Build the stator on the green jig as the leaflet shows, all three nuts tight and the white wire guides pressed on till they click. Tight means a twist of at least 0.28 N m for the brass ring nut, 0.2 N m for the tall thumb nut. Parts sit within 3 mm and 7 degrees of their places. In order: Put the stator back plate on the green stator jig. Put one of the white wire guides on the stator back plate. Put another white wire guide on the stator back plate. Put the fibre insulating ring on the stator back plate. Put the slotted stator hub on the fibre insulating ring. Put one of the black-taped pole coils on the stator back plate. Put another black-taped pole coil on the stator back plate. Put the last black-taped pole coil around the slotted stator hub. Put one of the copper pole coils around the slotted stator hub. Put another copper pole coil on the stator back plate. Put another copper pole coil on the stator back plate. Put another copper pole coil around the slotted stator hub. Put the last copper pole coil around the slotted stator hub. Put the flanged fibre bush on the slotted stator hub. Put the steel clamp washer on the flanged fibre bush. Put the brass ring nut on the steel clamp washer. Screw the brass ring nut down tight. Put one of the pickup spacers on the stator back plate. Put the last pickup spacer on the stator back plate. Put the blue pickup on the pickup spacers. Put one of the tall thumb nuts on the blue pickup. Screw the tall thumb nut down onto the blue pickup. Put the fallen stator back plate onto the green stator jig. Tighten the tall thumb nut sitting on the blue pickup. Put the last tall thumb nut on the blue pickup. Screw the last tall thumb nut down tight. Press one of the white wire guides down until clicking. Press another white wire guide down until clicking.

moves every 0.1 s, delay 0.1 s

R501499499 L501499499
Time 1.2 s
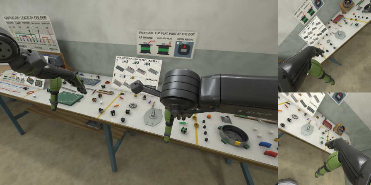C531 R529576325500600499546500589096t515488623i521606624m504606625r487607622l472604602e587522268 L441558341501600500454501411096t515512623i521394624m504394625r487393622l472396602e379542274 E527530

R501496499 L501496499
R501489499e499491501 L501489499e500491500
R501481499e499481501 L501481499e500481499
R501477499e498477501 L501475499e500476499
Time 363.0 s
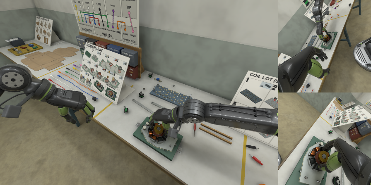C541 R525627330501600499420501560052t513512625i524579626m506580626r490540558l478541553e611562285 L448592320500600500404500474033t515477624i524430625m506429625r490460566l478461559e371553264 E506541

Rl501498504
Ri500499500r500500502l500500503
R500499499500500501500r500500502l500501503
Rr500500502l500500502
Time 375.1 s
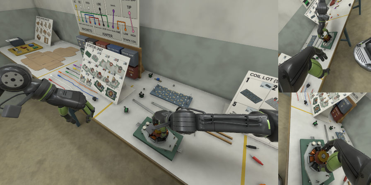C541 R525627330500600500472500596055t514511625i524582626m506582625r490542564l478540558e606563289 L448591320500600500404500474033t515477624i524430625m506429625r490460566l478461559e372553264 E506541

hold
Rr500499501l500500501
Rr500499501
R501499499500499500500
R500499500500495500500
R499499501500488500500
R499499500500474500500
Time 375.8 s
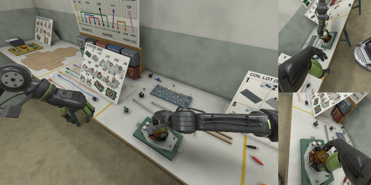C541 R525626330500600500469500595054t515512624i524582626m506582625r490540566l478539560e606563289 L448591320500600500404500474033t515477624i524430625m506429625r490460566l478461559e372553264 E506541

R500499498500463500500
R500499498500463500500e506476497
R500499499501467500500
R500498500501472501500e497479503 Le500500500
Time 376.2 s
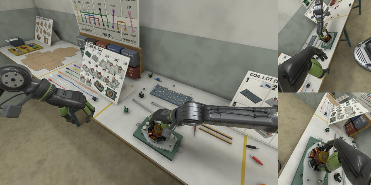C541 R524627330501600499429501570054t515512624i524582626m506582625r490540566l478539560e610557286 L448592320500600500404500474033t515477624i524430625m506429625r490460566l478461559e371553264 E506541

R500498500500485501500
R500498500501498501500
hold
hold
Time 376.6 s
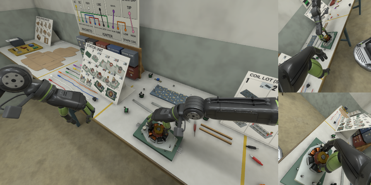C541 R524627330500600500414500551054t515512624i524582626m506582625r490540566l478539560e609551287 L448592320500600500404500474033t515477624i524430625m506429625r490460566l478461559e372554264 E506541

hold
hold
Rt500505500i499495500m500495500
hold
Rt500505500i500495500m500495500
